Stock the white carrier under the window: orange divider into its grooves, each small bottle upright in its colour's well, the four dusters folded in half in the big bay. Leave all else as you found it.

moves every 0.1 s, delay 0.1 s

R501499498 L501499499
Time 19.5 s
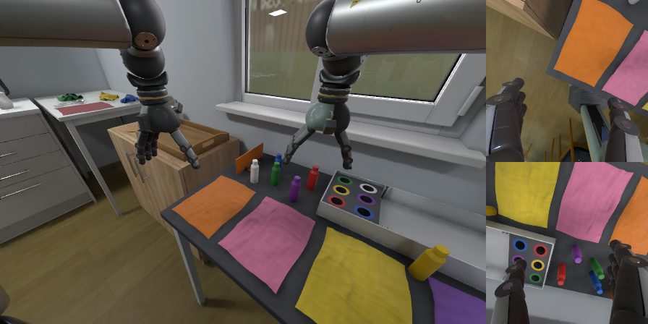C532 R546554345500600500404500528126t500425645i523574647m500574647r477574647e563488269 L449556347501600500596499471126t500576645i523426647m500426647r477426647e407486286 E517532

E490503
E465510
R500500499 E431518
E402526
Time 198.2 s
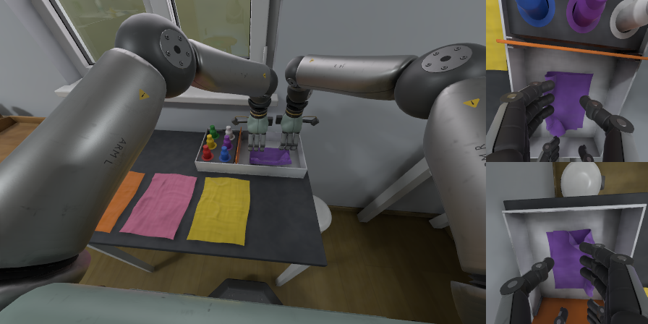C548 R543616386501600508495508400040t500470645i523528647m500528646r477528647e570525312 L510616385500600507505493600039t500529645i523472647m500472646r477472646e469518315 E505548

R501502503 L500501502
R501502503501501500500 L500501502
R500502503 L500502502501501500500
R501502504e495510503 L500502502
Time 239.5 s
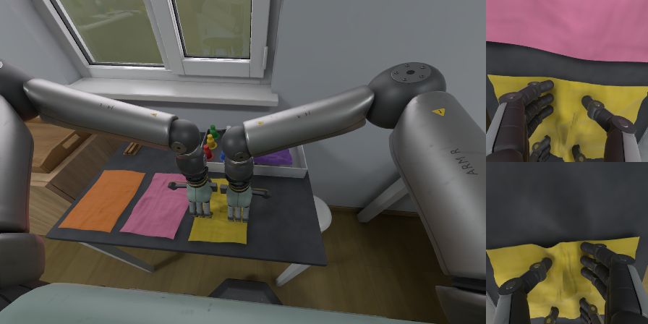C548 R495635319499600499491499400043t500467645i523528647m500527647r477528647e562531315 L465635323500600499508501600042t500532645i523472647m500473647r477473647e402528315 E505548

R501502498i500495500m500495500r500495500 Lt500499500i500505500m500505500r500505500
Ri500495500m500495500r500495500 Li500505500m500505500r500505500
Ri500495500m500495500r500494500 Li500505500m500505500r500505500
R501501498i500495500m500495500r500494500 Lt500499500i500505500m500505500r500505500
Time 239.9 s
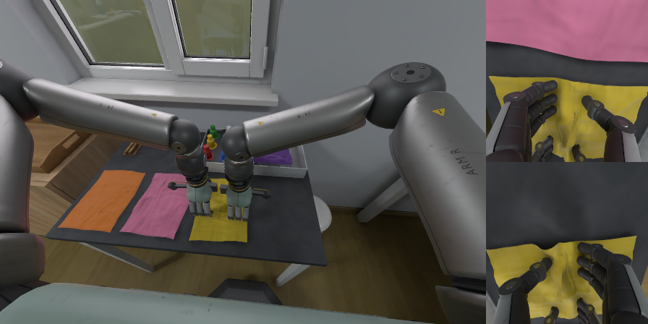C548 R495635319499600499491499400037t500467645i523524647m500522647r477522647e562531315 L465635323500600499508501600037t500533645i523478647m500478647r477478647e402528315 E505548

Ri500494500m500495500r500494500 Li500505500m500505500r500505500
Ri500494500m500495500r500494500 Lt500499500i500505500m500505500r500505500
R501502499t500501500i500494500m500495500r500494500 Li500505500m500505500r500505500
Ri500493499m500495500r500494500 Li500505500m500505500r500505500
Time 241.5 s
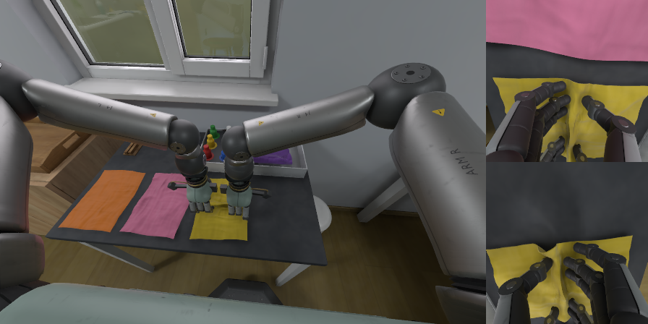C548 R495635319500600498491498400010t500472644i523516646m500500645r477500645e562531315 L465635323501600499509501600012t500529644i523492645m500500645r477499645e402528315 E505548

Rt500517495i500491498m500492497r500491497 Lt500482494i500509497m500508497r500509497
R500500498i500493498m500491497r500495498 L501499498t500487496i500507499m500508498
R501501499t500512496 L501500499
Rt500513495i500496499 L500502499t500488496i500504500m500509496
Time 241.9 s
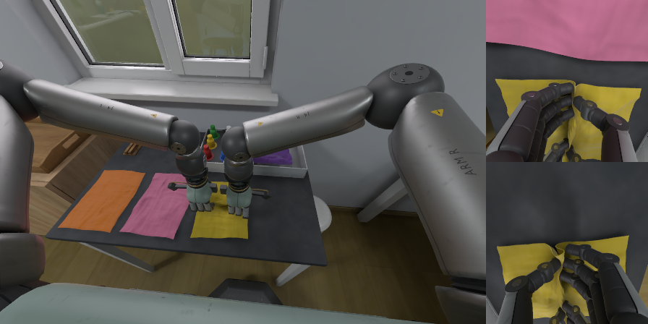C548 R495635318500600498491498400000t500482642i523505643m500499645r477492642e562531315 L465635322500600499509501600000t500518642i523502642m500502645r477508643e402529315 E505548

L500502499t500487495i500503499
Rt500513495i500498500 Li500503499
R501502499
Lt500487495
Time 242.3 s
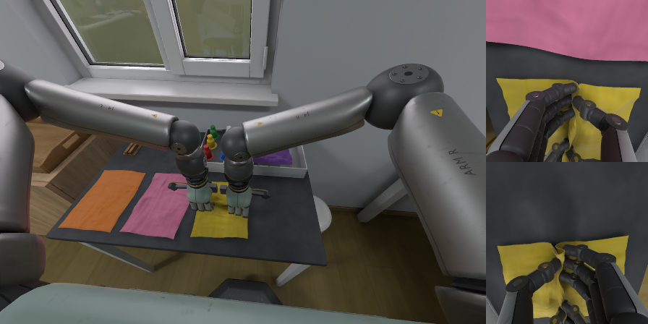C548 R495635318500600498491498400000t500482642i523502642m500499645r477492642e562531315 L465635322500600499509501600000t500518642i523506642m500501645r477508643e402529315 E505548

hold
L500501499
R502501499
hold
Rt500513495
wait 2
R501500499 L500500499
R501498499 L500498499
R501495499 L500495499t500487495
R502491499t500513495i500499500 L500491499
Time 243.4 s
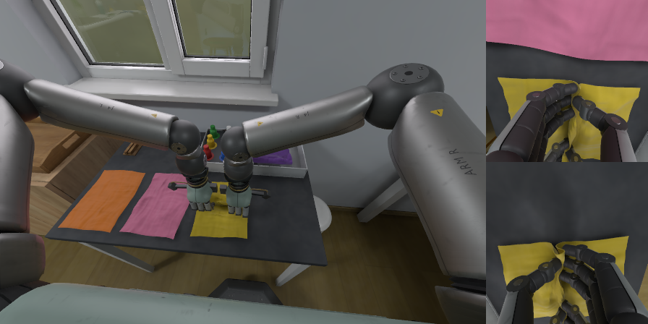C548 R495634318500600498491498400000t500483642i523502642m500500646r477492642e562531315 L465635322500600499509501600000t500517642i523506642m500501646r477508643e402528315 E505548

R502487499 L500487498
R501484499 L501484499t500487495i500501500
R501481499501500500500 L501481500r500503498
R501478499t500513494i500499500 L500478499501499501500
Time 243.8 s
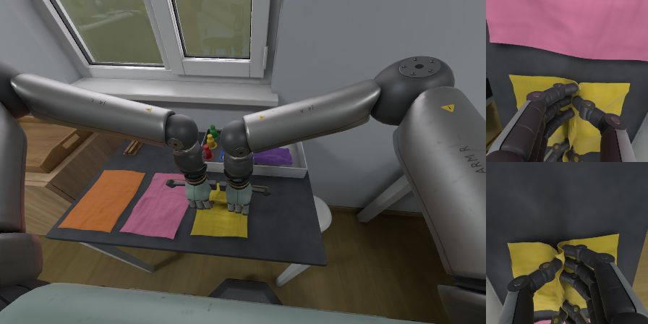C548 R495629318500600498491498400000t500484643i523501642m500500646r477492642e563527314 L465629322500600499509501600000t500516642i523507642m500500646r477507643e401525313 E505548

R502476500 L501475499
R504473500501501499500e504481494 L503473500501500500500
R506471501e504471489 L505471501
R507470501501500500500e506469487 L507470502501500500500
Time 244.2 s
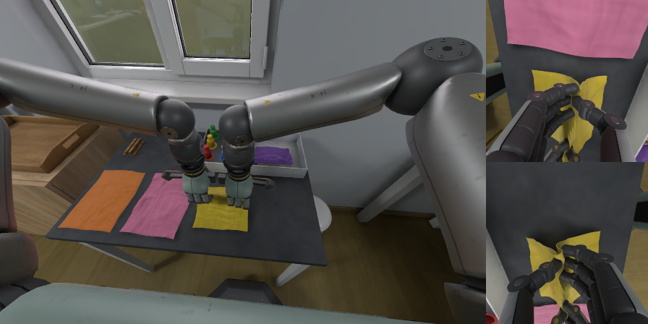C548 R496618318500600500491500400000t500484643i523501642m500500646r477492643e565518311 L465618322500600500509500600000t500516643i523507642m500500646r477507643e400518310 E505548

R510470502502500500500 L509470502
R512471503 L512470503501500500500e511475493
R513472503501500500500 L513471504502500500500e514470490
R514472504501500500500e512479486 L514472504t500487494e514475492
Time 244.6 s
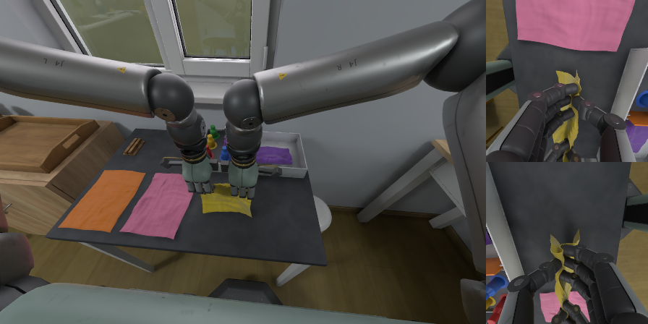C548 R500606320500600502491502400000t500484642i523501642m500500646r477492642e570509306 L470606324500600502509498600000t500516643i523507642m500500646r477507643e404508307 E505548

R516476505501500500500e511476483 L516477505501500500500
R518480507502500500500e513481485 L518481507502500500500
R521485510502500500500 L521485510502500500500
R524489512502500500500 L524489513502500500500
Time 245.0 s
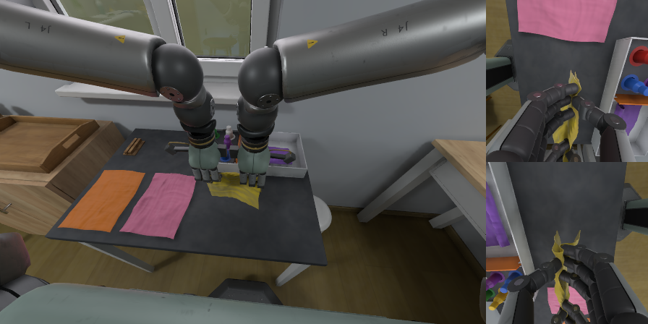C548 R507596323500600504491504400000t500484642i523501642m500500646r477492642e576500300 L476596327500600504509496599000t500516643i523507642m500500646r477508643e411502306 E505548

R526492514502501500500 L526492514502500500500
R526493515503501499500 L526493514503500499500
R526493515503500499500 L526494514503500499500
R526493514 L526494515503499499500
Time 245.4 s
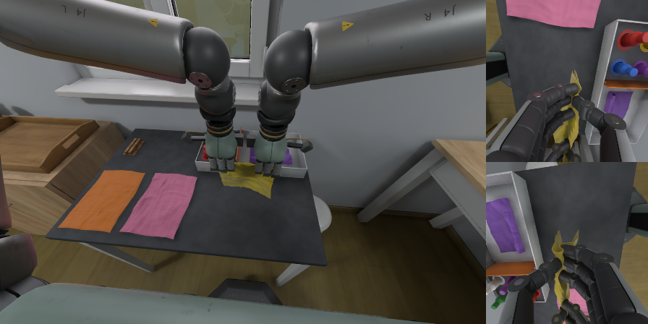C548 R517593330501600508491508401000t500484642i523501642m500500646r477492642e584500296 L487593334501600508509492599000t500516643i523507642m500500646r477508643e421500309 E505548

R526494514502500500500 L526495515503499500500
R526494515503500500500 L526495515503500500500
R525494515503500499500e513498492 L525494515e526497502
R524494516503500499500e511498492 L523494516503500499500
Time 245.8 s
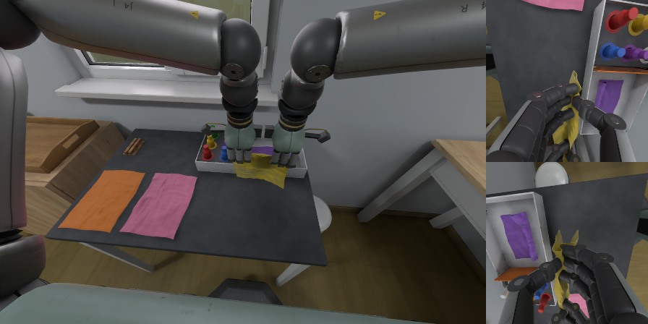C548 R528590337501599511491511401000t500484642i523501642m500500646r477492642e591499293 L498590341500599511509489599000t500516643i523507642m500500646r477508642e432500311 E505548

R520495518503500500500e508500495 L520495518504500499500
R517496520503500500500 L517496520504500499500
R513497523504500499500 L512498523504500499500
R509499523504501499500 L508499524504500500500
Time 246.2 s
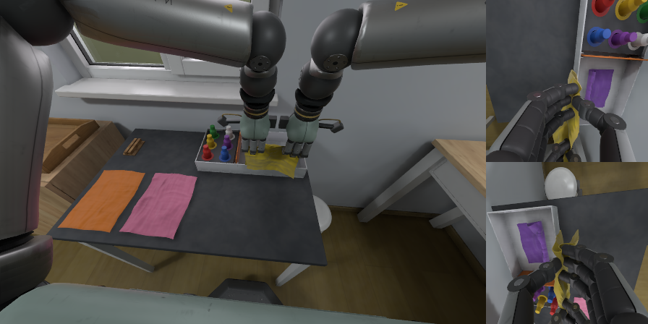C548 R537588346501599515491515402000t500484642i523501642m500500646r477492642e594499291 L507588350501599516509484598000t500516643i523507642m500500646r477508642e441500311 E505548

R505499522504501499500 L505499523504500500500
R504499520504500499500 L503499520504500499500
R503499517504500500500 L502500516503500499500
R502499514503500500500 L502500514503500500500
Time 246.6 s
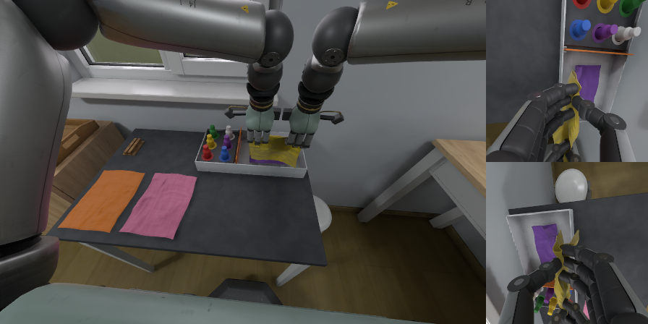C548 R540588356502598520491521403000t500484642i523501642m500500646r477492642e593501293 L509588360502598521509479597000t500516643i523507642m500500646r477508642e445501312 E505548

R502499511502500500500 L502499511503500500500
R502499509502500500500 L501499508
R501499506 L500499506501500499500
R500499503 L499499503
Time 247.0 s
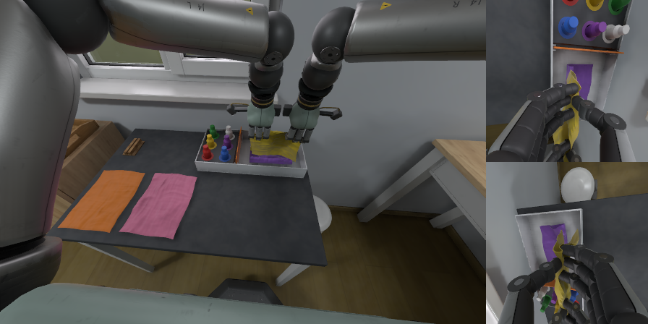C548 R541588361502597523491523403000t500484642i523501642m500500646r477492642e592501294 L510588365502597524509476597000t500516642i523507642m500500646r477508642e447502312 E505548

L499499501
hold
hold
hold
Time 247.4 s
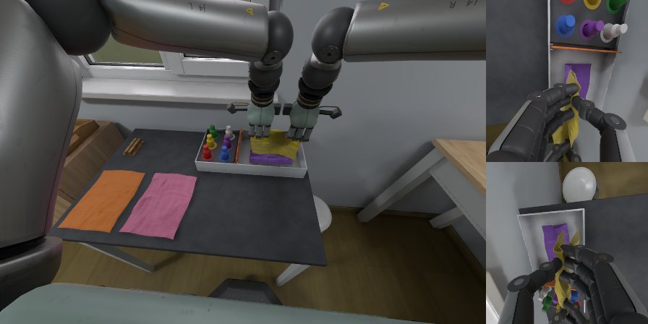C548 R541588362502597524491524403000t500484642i523501642m500500646r477492642e592501294 L510588366502597524509476597000t500516642i523507642m500500646r477508642e447502313 E505548

hold
hold
R499499499 L497499499
hold
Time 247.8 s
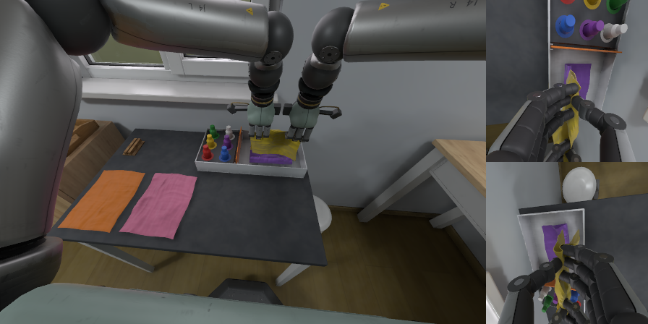C548 R541588362502597524491524403000t500484642i523501642m500500646r477492642e592501294 L510588366502597524509476597000t500516642i523507642m500500646r477508642e446502313 E505548

hold
hold
hold
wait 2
R500500501501500499500 L499498500501500500500
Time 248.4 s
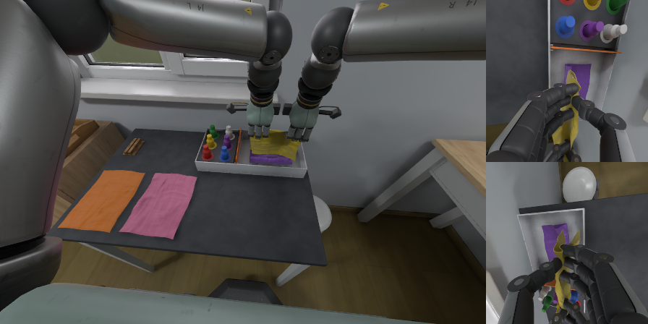C548 R540588362502597524491524403000t500484642i523501642m500500646r477492642e592501294 L510588366502597524509476597000t500516642i523507642m500500646r477508642e446502313 E505548

R500500503 L500497503502500500500
R500501507502500500500 L500499507502500500500
R501501511502500500500 L500501511503500499500
R502502516503500500500 L501502516503500499500
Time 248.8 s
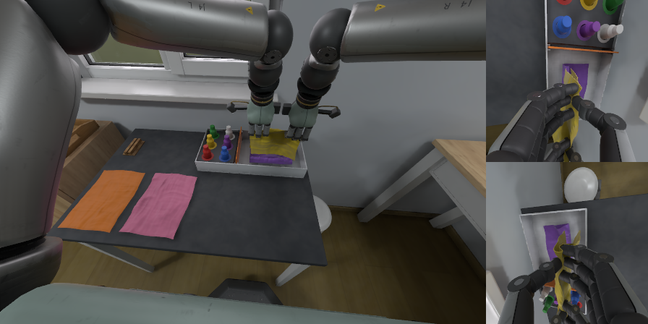C548 R541589364502597526492526404000t500484642i523501642m500500646r477492642e591502295 L510588368502596526509474596000t500516642i523507642m500500646r477508642e447503313 E505548

R502503520504500500500 L501503520503500500500
R502503522504501499500 L502503521504500500500
R502503522504501499500e489504508 L502503521504500499500
R501503521504500500500e491504507 L501503521504500499500
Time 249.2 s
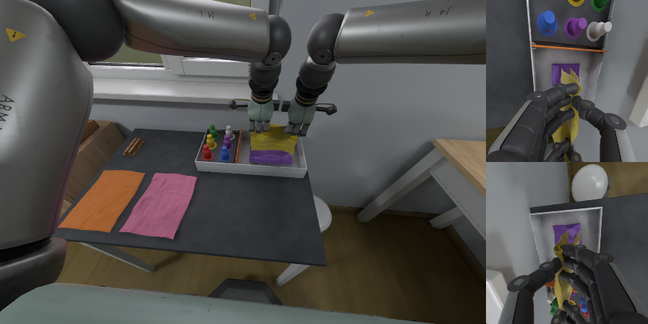C548 R541590373503595530491530405000t500484642i523501642m500500646r477492642e587504298 L511589377503595531509469595000t500516642i523507642m500500646r477508642e450505314 E505548

R502503521504500500500 L501504521504500499500
R502506520504500500500 L501506520504500500500
R502508519503500500500 L501507520504500500500
R502510518502500499500 L501510518
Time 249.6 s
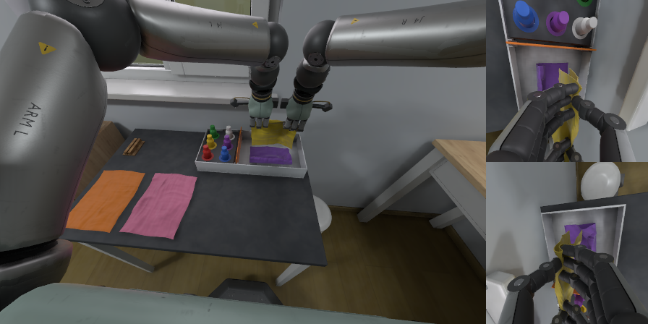C548 R542593383503594535492535407000t500484642i523501642m500500646r477492642e585507301 L512592387503593536509464593000t500516642i523507642m500500646r477508642e454509316 E505548

R502511517502500499500 L501512517502500499500
R501514516502500500500 L500513516
R502514516502500500500 L501514516502500500500
R502512513502500500500 L501512513502500500500
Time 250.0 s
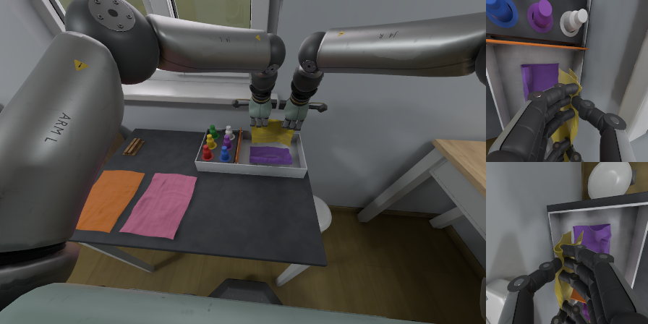C548 R543599391503593537492537407000t500484642i523501642m500500646r477492642e581512305 L512598395504592538509462592000t500516642i523507642m500500646r477508642e458515318 E505548

R501509510502500500500 L500509510
R500505506 L500505506
R500502503 L499502503
R500501500 L499500500
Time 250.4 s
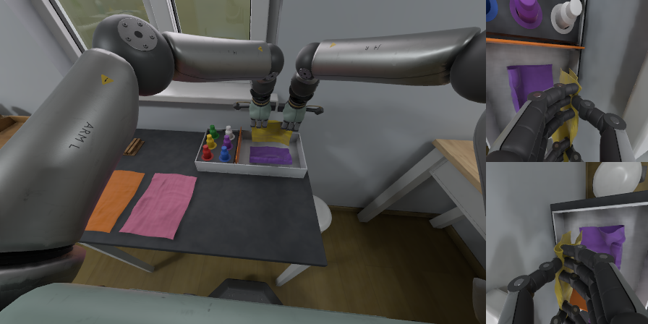C548 R544602395503592539492539408000t500484642i523501642m500500646r477492642e580515306 L513601399503592539509461592000t500516642i523507642m500500646r477508642e460519318 E505548

hold
hold
hold
hold
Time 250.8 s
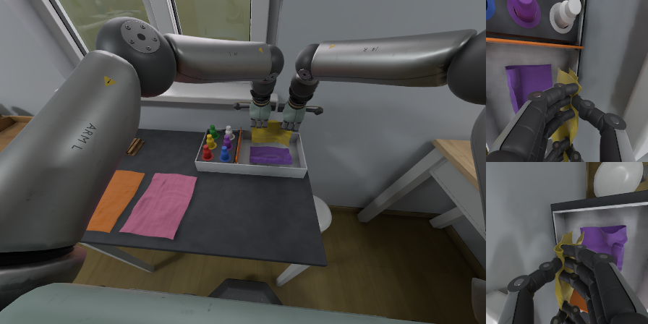C548 R544603395503592539492539408000t500484642i523501642m500500646r477492642e580515306 L513602400503592539509461592000t500516642i523507642m500500646r477508642e460519319 E505548

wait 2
R499500498 L499500498
R499501497 L498502497
R500503496 L498504496
R500505496 L499505496
R499506495 L499505495
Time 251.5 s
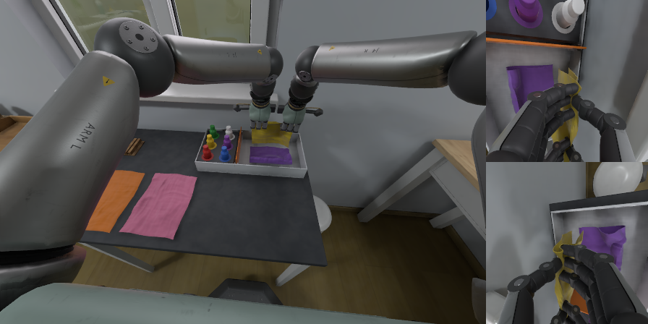C548 R544604395503592539492539408000t500484642i523501642m500500646r477492642e581516306 L513604399503592539509461591000t500516642i523507642m500500646r477508642e459519319 E505548

R499505495499500500500 L498506495e501501500
R499505494 L498506495499499500500
R500505494 L499505494
R500504496 L499503495
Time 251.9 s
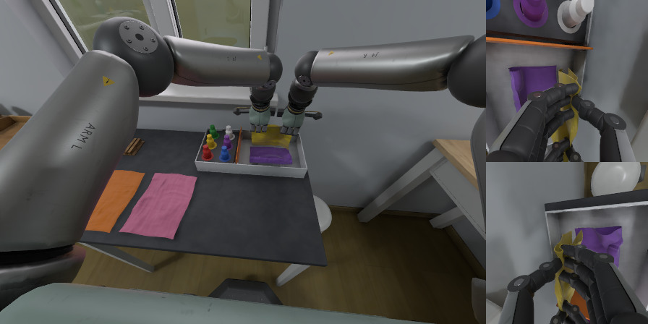C548 R543607392503593538492538408000t500484642i523501642m500500646r477492642e582517307 L513606397503592538508461592000t500516642i523507642m500500646r477508642e459519319 E505548

R500502497 L498502497
R499501498
L499500499
hold
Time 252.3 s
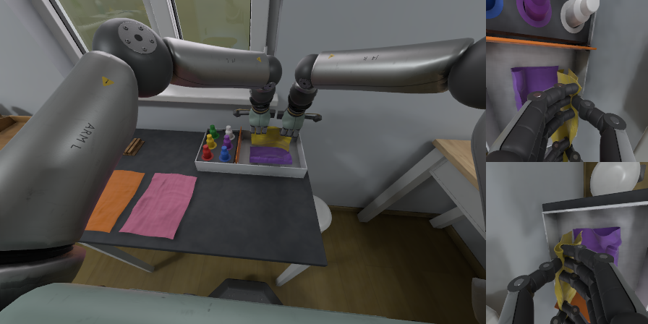C548 R543608392503593538492538408000t500484642i523501642m500500646r477492642e582517307 L513607396503592538508461592000t500516642i523507642m500500646r477508642e459519319 E505548

hold
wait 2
R500498499499500500500 L499498498
R500497500499499500500 L499497498500499500500
R500495502500498500500 L499495499500497499500
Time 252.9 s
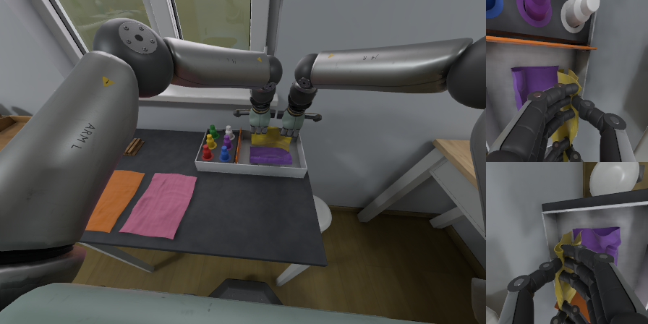C548 R543608392503593537493537407000t500484642i523501642m500500646r477492642e582517307 L513607396503592538508462592000t500516642i523507642m500500646r477508642e459519319 E505548

R500494503501497500500 L499495499500496499500
R500494504501495500500 L499495499500496500500
R501496505500495500500 L499496499500495500500
R501497506500495500500e499507503 L499497500501494500500
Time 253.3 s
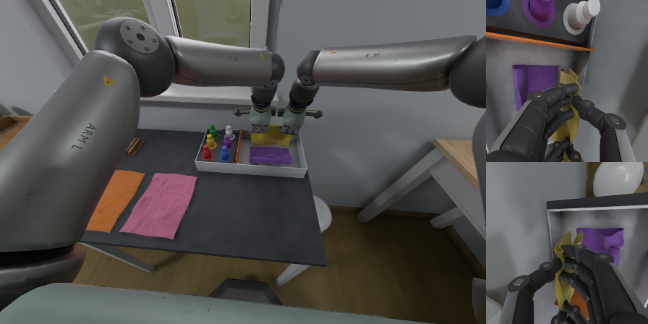C548 R543606395500593538499538407000t500484642i523501642m500500646r477492642e582516307 L513605396501592538502462592000t500516642i523507642m500500646r477508642e460519319 E505548

R500499506501495500500e501509504 L499498500501494500500
R500499505501495500500e500508504 L499499500500495500500
R500499506501495500500e497505503 L499499500500495500500
R500499506500494500500e496505503 L499500500501495500500
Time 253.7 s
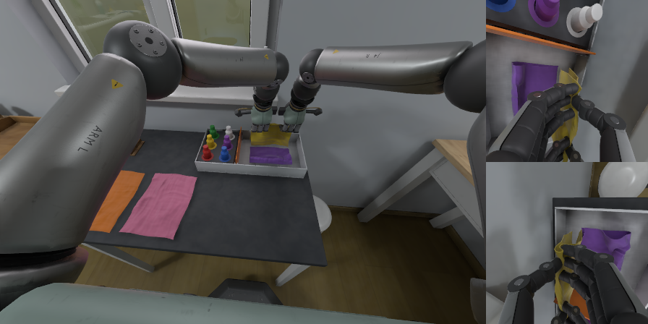C548 R543606398498592538506538408000t500484642i523501642m500500646r477492642e582519307 L513605397498592539494461592000t500516642i523507642m500500646r477508642e463520318 E505548

R500499506500494500500 L498499500501494500500
R499499505501496500500 L498499500501495500500
R499499504501496500500 L499499500501496500500
R500499502 L499499499500497500500
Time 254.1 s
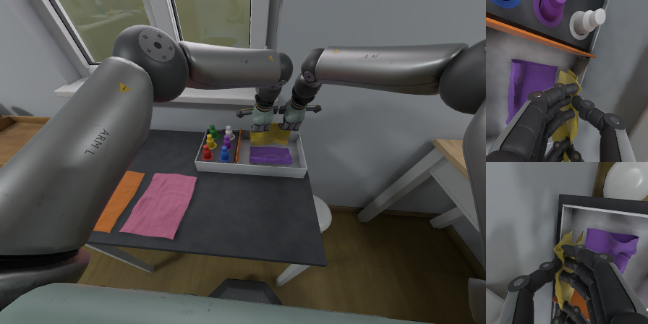C548 R543606400495592538513539409000t500484642i523501642m500500646r477492642e582520308 L513605398495592540488460591000t500516642i523507642m500500646r477508642e465521318 E505548

R500499501500499500500 L499499499500498500500
hold
hold
hold
hold
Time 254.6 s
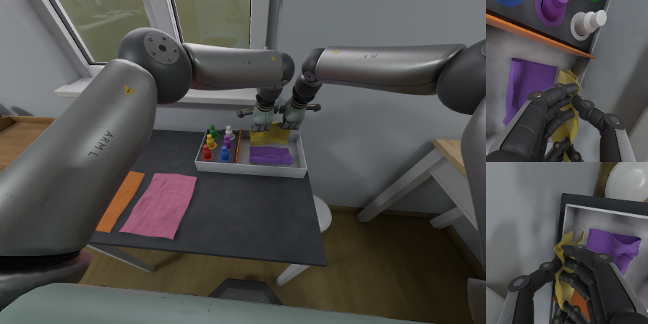C548 R543606401494592538514539409000t500484642i523501642m500500646r477492642e582520308 L513605398494592540486460591000t500516642i523507642m500500646r477508642e466521318 E505548

hold
R500500498
R500502498 L498501498
R500503498500501500500 L498503498500501500500
R499505497 L498505498
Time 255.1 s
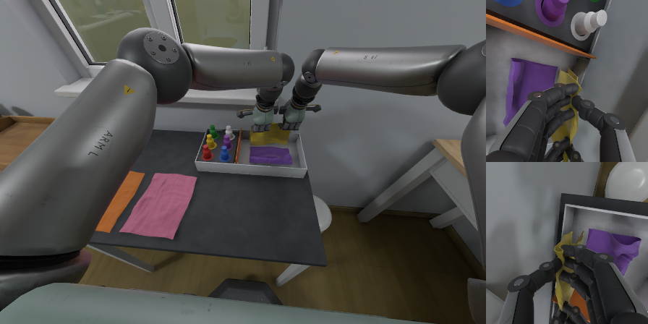C548 R543607401494592538513539409000t500484642i523501642m500500646r477492642e582520308 L513606397494592540487460591000t500516642i523507642m500500646r477508642e466522318 E505548

R499506495500502500500 L498506498500502500500
R500506495500503500500 L498507498500503500500
R500505494500504500500 L498507497500503499500
R499505492499505500500 L498506497499504499500
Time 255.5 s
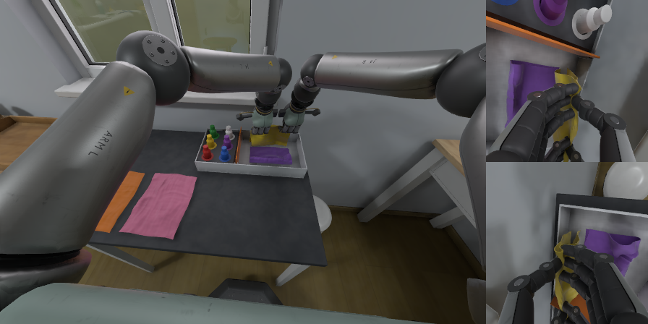C548 R543610399496592538510539408000t500484642i523501642m500500646r477492642e583521308 L512609397496592540490460591000t500516642i523507642m500500646r477508642e464522319 E505548

R499505491499505500500 L498505497499505500500
R499505491499505500500 L498504496499505500500
R500504490499505500500 L498504496499505500500
R499504491499505499500 L498504496499505500500
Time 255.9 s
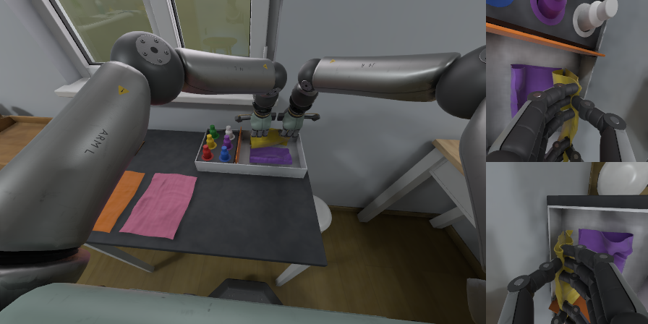C548 R543612395498593537503537407000t500484642i523501642m500500646r477492642e583522308 L512611396499592538497462592000t500516642i523507642m500500646r477508642e462523320 E505548

R499503492499505499500 L499504497499505500500
R499503493499504500500 L498503497499504499500
R500502494499503500500
R500501496 L499500498500501500500
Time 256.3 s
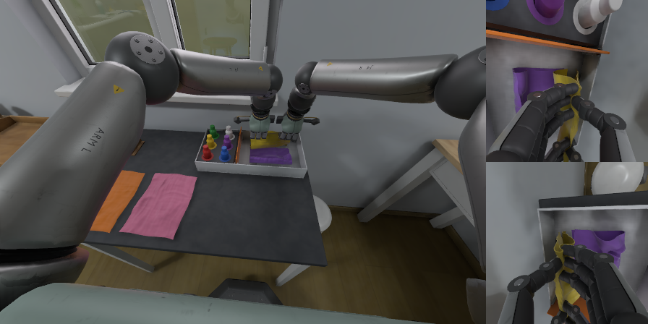C548 R543614393501593536497536407000t500484642i523501642m500500646r477492642e583522308 L512613395501593537503463593000t500516642i523507642m500500646r477508642e459523320 E505548

R500500498500501500500 L499500499500501500500
hold
hold
hold
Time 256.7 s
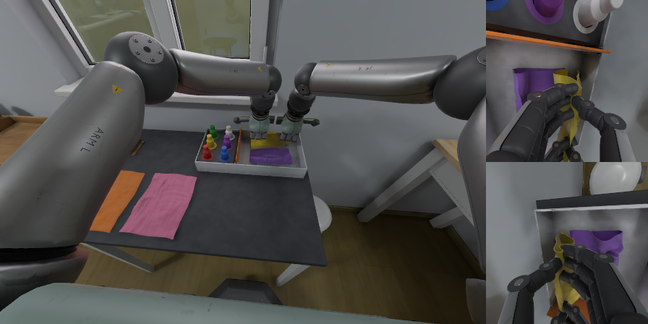C548 R543614392501593536497536407000t500484642i523501642m500500646r477492642e583523308 L512613395502593537504463593000t500516642i523507642m500500646r477508642e459523320 E505548

R500499498 L499499498
R499500496 L499500497499500500500
R499502494499501500500 L498503495498501500500
R499505492497502500500 L498505493498501500500
R499507491497502500500 L498506493497501500500
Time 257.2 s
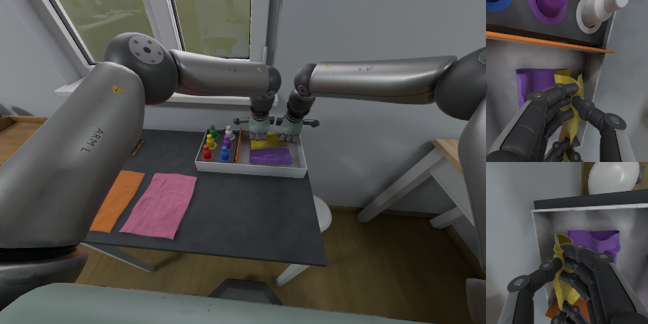C548 R543616390502594534495534406000t500484642i523501642m500500646r477492642e583523309 L512615393502594535505465594000t500516642i523507642m500500646r477508642e459523321 E505548

R499507490497502500500 L498507492497501500500
R499507489497501500500 L498508491497502500500
R499507489497501500500 L498508490497502500500
R499507489497501501500 L498507490497501500500
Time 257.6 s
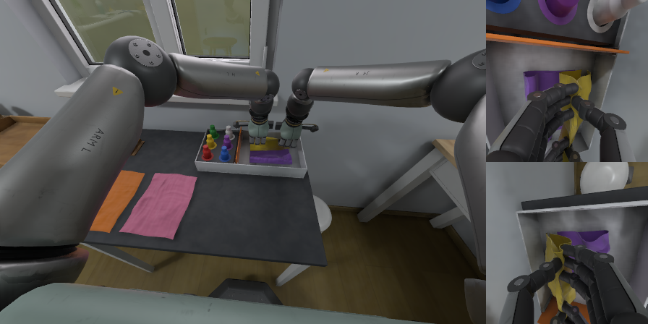C548 R543619386502596529494530405000t500484642i523501642m500500646r477492642e583524309 L512618390503595530507470595000t500516642i523507642m500500646r477508642e458524321 E505548

R499507489497501501500 L498507490497500500500
R499507490497501500500 L499507490497500500500
R499507490497501500500 L498507491497501501500
R499507490497501500500 L498507492
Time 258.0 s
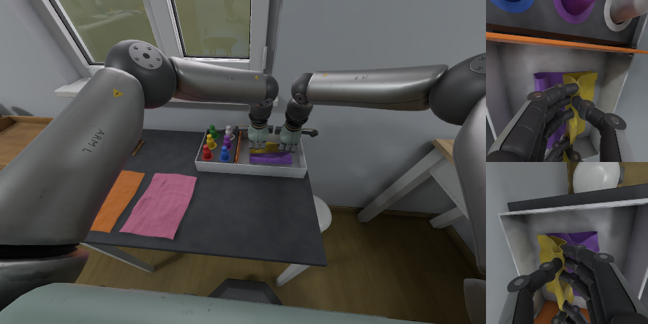C548 R542623382502597525492525404000t500484642i523501642m500500646r477492642e584526309 L511622386502597526508474596000t500516642i523507642m500500646r477508642e458526322 E505548

R499505492498501500500 L498506493498500500500
R499503494 L498504494
R500502496499500500500 L499501496499500500500
L499500498
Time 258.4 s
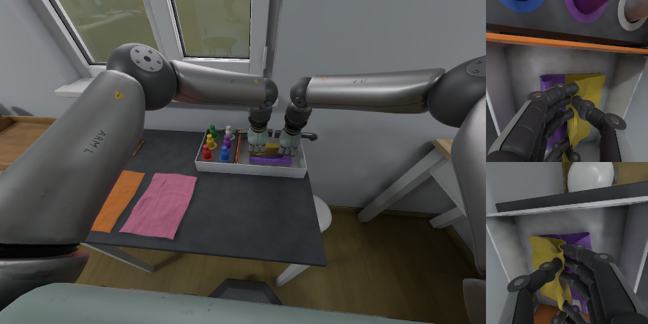C548 R542625380502597523492523403000t500484642i523501642m500500646r477492642e584527309 L511624384502597524509476597000t500516642i523507642m500500646r477508642e457527322 E505548

hold
hold
hold
R499499498 L499500497
R499500497 L499500496
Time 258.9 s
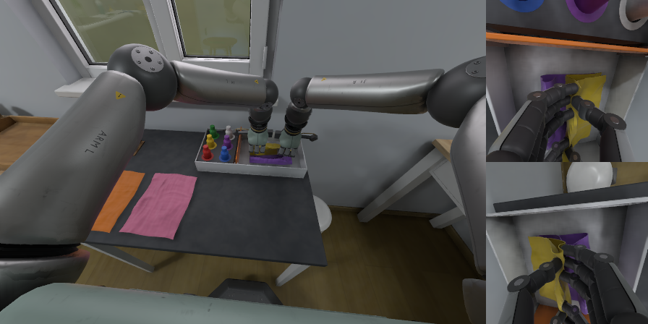C548 R542625379502597522492522403000t500484642i523501642m500500646r477492642e584527309 L511624384502597523509477597000t500516642i523507642m500500646r477508642e457527322 E505548

R500501496501499500500 L498501495501499500500
R500502496 L498501494501498500500
R500501496501499500500 L499502494501498500500
R500501495501498500500 L498502494501498499500
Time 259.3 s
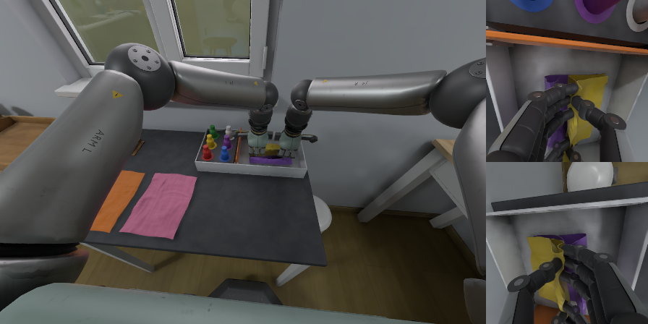C548 R542626378502597523493523403000t500484642i523501642m500500646r477492642e586527309 L511625382501597525507475597000t500516642i523507642m500500646r477508642e456527322 E505548

R500501496e499499500 L498502494
R500501497 L498500496500499500500
hold
L499499499
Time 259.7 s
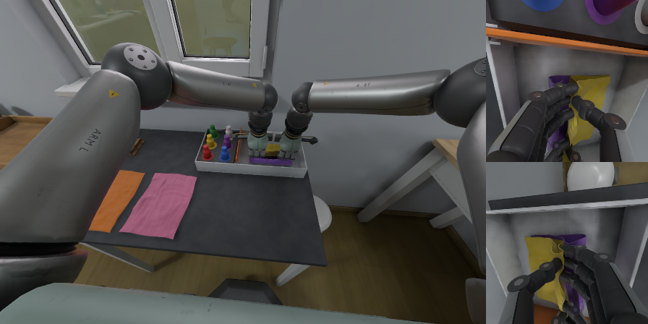C548 R542627377501597524495524403000t500484642i523501642m500500646r477492642e586526309 L511626381502597525505475597000t500516642i523507642m500500646r477508642e455527322 E505548

R500499499
hold
Rr500498499 Lt500488495r500502499
Rt500508497i500505501m500496497r500505501 Lt500492497i500494502m500504497r500495501
Rt500501501i500513504m500509500r500518504 Lt500500501i500482504m500490499r500482503
Rt500495502i500518504m500518500r500520503 Lt500505502i500479504m500482500r500477503
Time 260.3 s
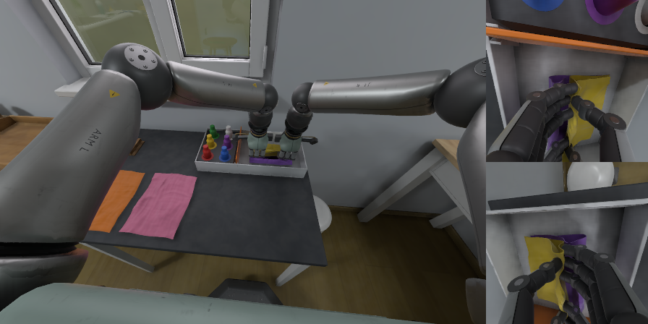C548 R542627377501597524494524403000t500485642i523505643m500502646r477497643e586526309 L511626381501597525505475597000t500515642i523502643m500497646r477503644e455527322 E505548

Rt500493503i500515503m500518500r500523503 Lt500507503i500481503m500481501r500480503
Rm500514500 Li500485502m500486501r500484502
Rm500507500 Li500491501m500494500r500491501
Ri500502500 Lm500498500
